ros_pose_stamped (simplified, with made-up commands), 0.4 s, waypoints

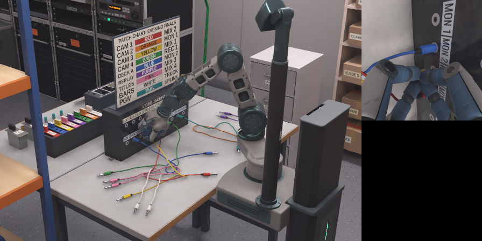R 606 75 943, 57 1 -82, 59 -70 40, 6, tips 0 -15 155, 8 0 153, 0 9 153, -15 0 155. Base. Camera -863 1605 2016, 58 -69 -43, -77 -64 0
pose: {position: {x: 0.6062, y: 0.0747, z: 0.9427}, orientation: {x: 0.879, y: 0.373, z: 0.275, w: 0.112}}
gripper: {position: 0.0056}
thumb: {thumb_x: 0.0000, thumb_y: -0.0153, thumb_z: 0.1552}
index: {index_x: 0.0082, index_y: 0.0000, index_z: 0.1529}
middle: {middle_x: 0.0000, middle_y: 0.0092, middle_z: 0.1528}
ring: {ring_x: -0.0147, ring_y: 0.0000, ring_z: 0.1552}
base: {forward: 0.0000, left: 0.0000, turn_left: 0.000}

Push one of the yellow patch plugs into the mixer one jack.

pose: {position: {x: 0.6174, y: 0.0737, z: 0.9427}, orientation: {x: 0.872, y: 0.370, z: 0.298, w: 0.119}}
gripper: {position: 0.0000}
thumb: {thumb_x: 0.0000, thumb_y: 0.0022, thumb_z: 0.1447}
index: {index_x: -0.0145, index_y: 0.0000, index_z: 0.1360}
middle: {middle_x: 0.0000, middle_y: -0.0135, middle_z: 0.1360}
ring: {ring_x: 0.0133, ring_y: 0.0000, ring_z: 0.1352}
